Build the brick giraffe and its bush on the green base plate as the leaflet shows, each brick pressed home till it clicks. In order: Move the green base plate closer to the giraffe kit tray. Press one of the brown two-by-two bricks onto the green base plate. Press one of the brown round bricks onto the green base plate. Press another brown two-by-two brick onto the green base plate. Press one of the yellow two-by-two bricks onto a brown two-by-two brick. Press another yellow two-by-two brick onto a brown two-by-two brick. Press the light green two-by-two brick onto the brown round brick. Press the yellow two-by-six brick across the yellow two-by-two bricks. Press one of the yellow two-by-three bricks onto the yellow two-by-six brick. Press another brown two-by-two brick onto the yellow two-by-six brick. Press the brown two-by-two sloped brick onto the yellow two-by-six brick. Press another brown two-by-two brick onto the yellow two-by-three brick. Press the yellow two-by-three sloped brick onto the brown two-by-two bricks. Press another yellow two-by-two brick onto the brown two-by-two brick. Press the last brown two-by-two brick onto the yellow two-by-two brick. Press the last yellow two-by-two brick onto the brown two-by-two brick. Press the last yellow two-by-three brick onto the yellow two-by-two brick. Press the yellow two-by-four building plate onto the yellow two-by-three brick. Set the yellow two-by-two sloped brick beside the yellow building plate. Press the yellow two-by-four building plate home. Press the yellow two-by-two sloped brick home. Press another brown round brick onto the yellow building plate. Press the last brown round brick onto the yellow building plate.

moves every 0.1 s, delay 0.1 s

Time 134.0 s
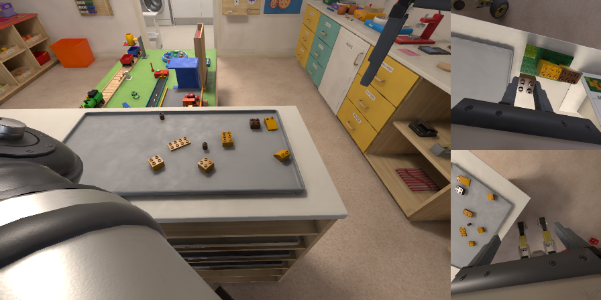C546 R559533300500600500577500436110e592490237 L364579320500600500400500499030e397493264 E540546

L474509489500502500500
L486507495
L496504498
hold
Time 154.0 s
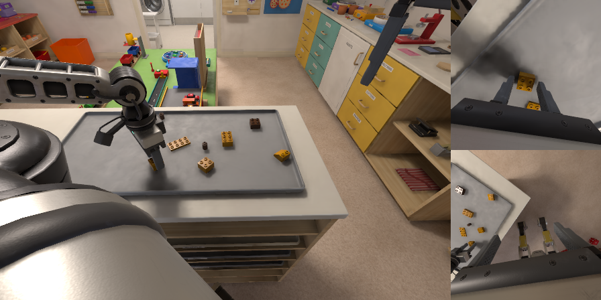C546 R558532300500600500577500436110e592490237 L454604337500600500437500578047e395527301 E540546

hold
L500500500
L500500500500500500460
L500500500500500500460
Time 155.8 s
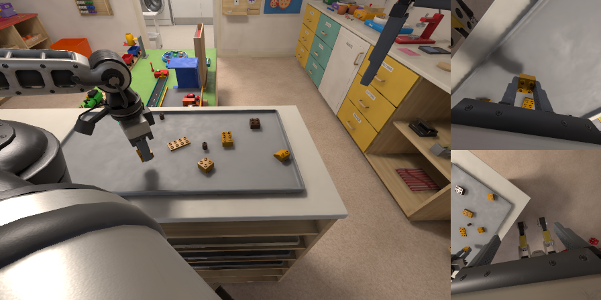C546 R558533300500600500577500436110e592490237 L447594335500600500440500580030e391525292 E540546

L451486490500509500500
L451486490500510500500e495494455
L451486490499510501500e497497459
L451486490499510501500e500498465
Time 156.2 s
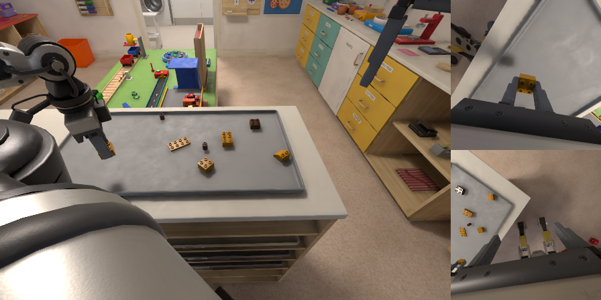C546 R559533300500600500577500436110e592490237 L427588331501600501452500588030e387521271 E540546

L451485491500511501500e502497469
L451485491500511500500e503497473
L451486490500510500500e503499477
L451487490500510500500e503500481
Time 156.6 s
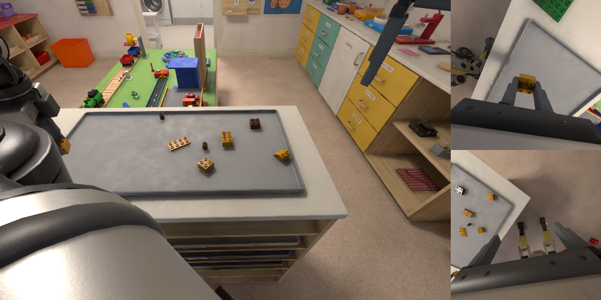C546 R559532300500600500577500436110e592490237 L405581326500600500467500594030e388520256 E540546

L451489490500510501500e502503487
L451490490500510501500e500513491
L450492490500510501500e499518494
L449494490500510501500e499513499
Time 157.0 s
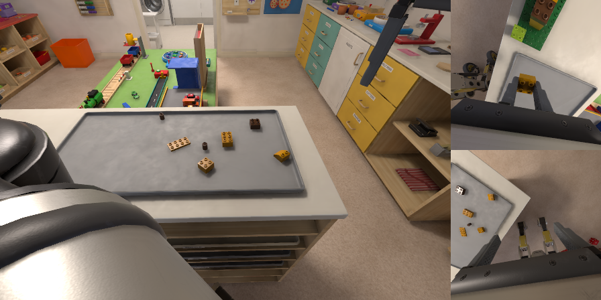C546 R558533300500600500577500436110e592490237 L383576322501600500481500598030e389523250 E540546

L450497490500510501500e499506502
L453500491500510501500
L462505493500508501500
L474508496500505501500
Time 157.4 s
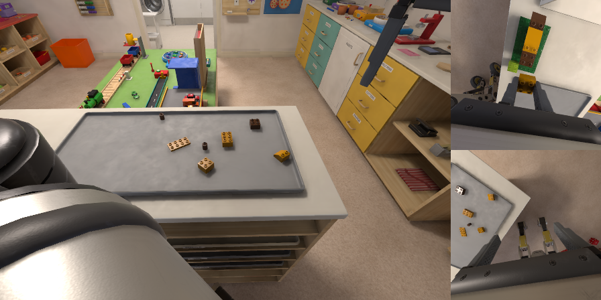C546 R558533300500600500577500436110e592490237 L362574317501600500496500600030e388527250 E540546

L487507498
L496504500500501500500
L500502500
L501502500
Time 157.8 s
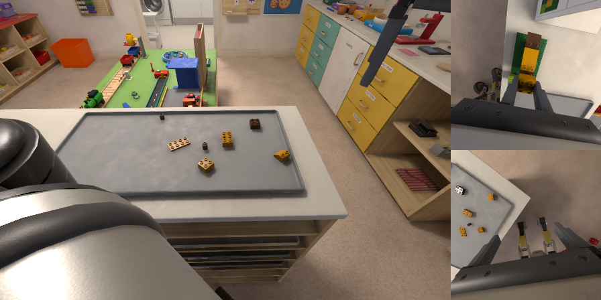C546 R559533300500600500577500436110e592490237 L354577315500600500500500600030e388527252 E540546

L500501500
hold
hold
hold
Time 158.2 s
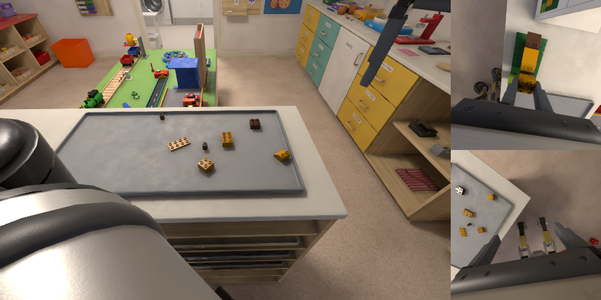C546 R559533300500600500577500436110e592490237 L354578315500600500500500600030e388528252 E540546

L500502500499499501500
L500503500
L500504500
L500504500
L500504500
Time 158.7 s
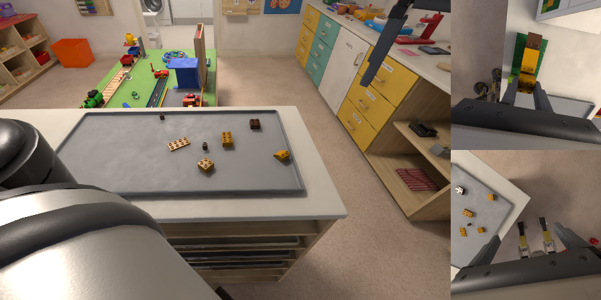C546 R558533300500600500577500436110e592490237 L354579315499600499500501600030e388528252 E540546

L500504500
L500504500
L500505500
L500510500
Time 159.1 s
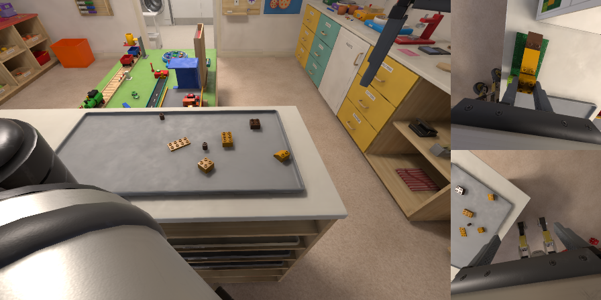C546 R558533300500600500577500436110e592490237 L354581315499600499500501600030e388528252 E540546

L500515500
L500517500
L500515500
L500510500
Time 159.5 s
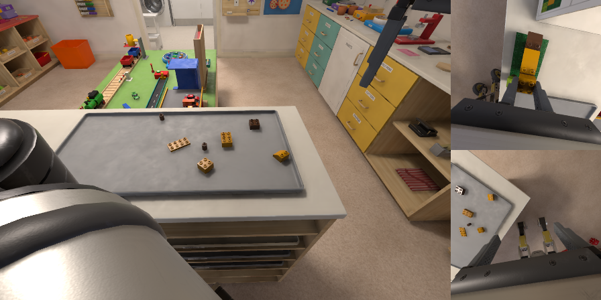C545 R558533300499600500577501436110e591490238 L354581316499600500499500600030e387529253 E540546

L500504500
L500499500
hold
hold
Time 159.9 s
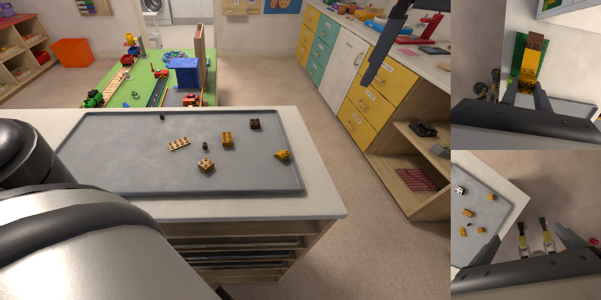C546 R559533300500600500577500436110e592490237 L354582315499600499500501600030e388528252 E540546

hold
L500499500500500500514
hold
hold
hold
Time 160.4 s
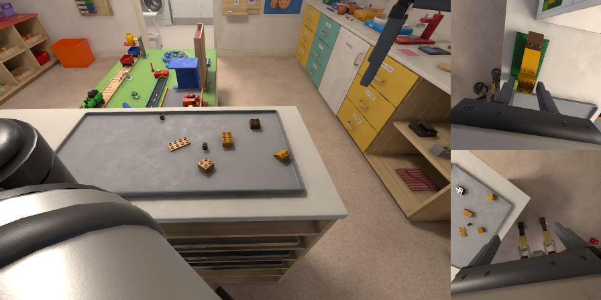C546 R558533300500600500577500436110e592490237 L354582315500600499500501600044e388528252 E540546

L500498500
L500487500e500497501
L503476501e501493499
L519477507500500500503e501491499
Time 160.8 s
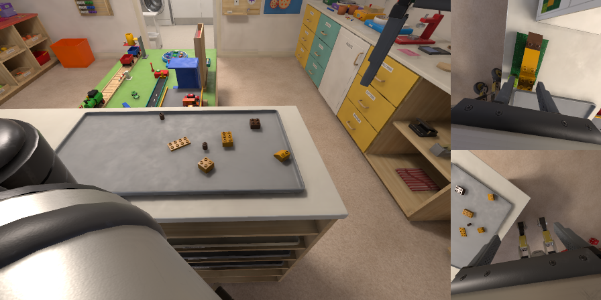C546 R559533300500600500577500436110e592490237 L355577315500600499500501600044e388527252 E540546

L535485513500499500500e501495498
L546494517
L551499519
L552503519
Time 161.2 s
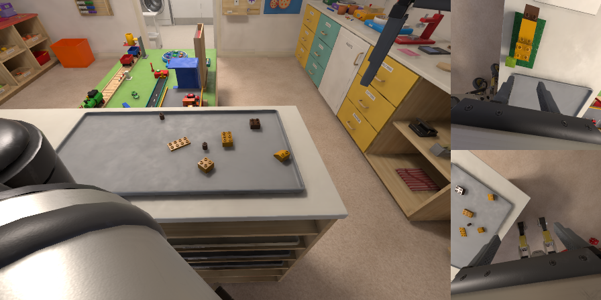C546 R559533300500600500577500436110e592490237 L371572321499600499499501600047e388525252 E540546

L552505519e498501512
L551506519e497505517
L551507519
L551509519500499499500
